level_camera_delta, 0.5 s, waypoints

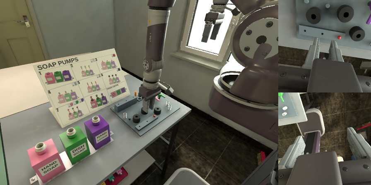R 380 157 783, 0 100 0, 73 -1 68, 94. L 63 427 514, 0 100 0, 74 0 67, 24. Base. Camera 519, 3 55 83, 100 -5 0

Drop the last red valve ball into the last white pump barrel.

R500500500500500501500 L541546527499500500501 B500500500
